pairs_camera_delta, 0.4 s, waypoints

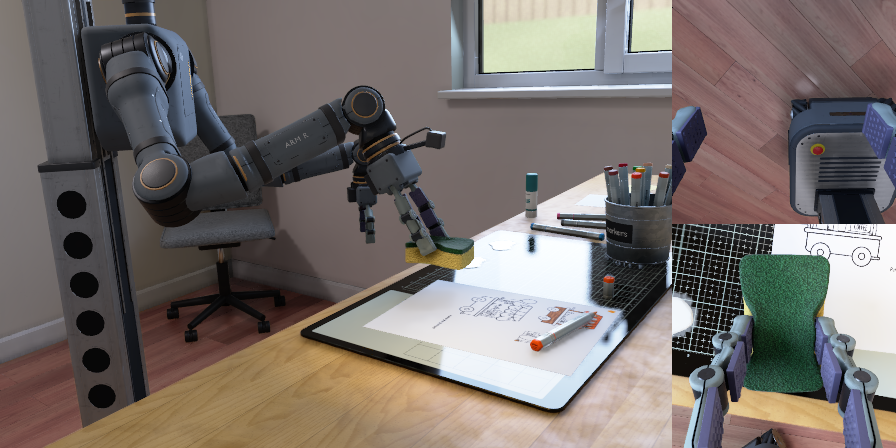R 149 22 1007, 48 88 -5, -52 23 -82, 43. L 84 36 1718, 5 97 25, 9 24 -97, 106. Camera 1109, -6 -97 -24

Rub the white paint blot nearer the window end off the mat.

R: position x=+22 y=-5 z=+27 rotation rx=+0.0 ry=-0.7 rz=-0.1 grip=-1 | L: position x=+0 y=+1 z=+0
